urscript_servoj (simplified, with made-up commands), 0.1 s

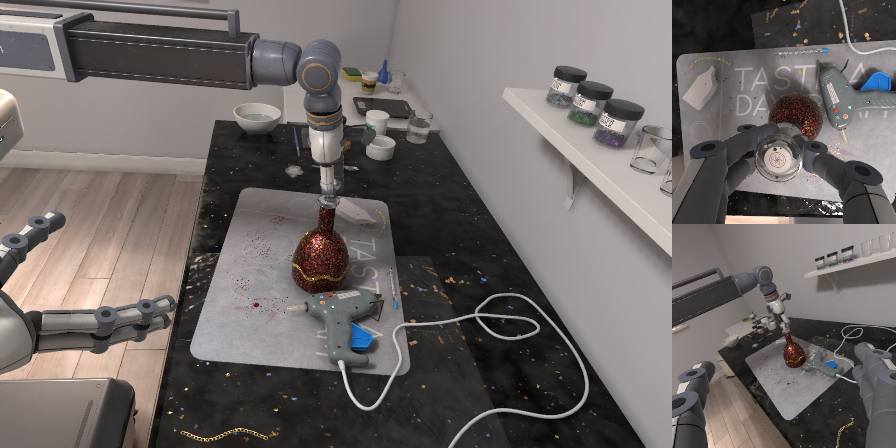R joints 54 90 55 80 -107 11, 474 -360 370, 58 80 -17, 76 -60 -25, 126, tips 0 -75 146, 12 74 147, -12 74 147. L joints -13 94 254 -10 -84 92, 754 47 221, 20 13 -97, -18 -97 -17, 10, tips 0 13 144, 12 -13 146, -12 -15 146. Torso joints 655. Camera 617 -738 690, 16 81 -56, 99 -11 11
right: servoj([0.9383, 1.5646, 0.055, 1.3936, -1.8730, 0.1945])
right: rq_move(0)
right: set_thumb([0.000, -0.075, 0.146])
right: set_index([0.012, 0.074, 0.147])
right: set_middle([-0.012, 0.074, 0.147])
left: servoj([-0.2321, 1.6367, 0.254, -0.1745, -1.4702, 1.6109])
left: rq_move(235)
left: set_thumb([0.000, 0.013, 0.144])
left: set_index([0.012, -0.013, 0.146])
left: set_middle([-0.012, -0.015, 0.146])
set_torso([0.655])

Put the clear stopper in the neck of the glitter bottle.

left: servoj([-0.2332, 1.6346, 0.253, -0.1742, -1.4677, 1.6125])
left: rq_move(255)
left: set_thumb([0.000, 0.006, 0.141])
left: set_index([0.012, -0.010, 0.145])
left: set_middle([-0.012, -0.008, 0.144])
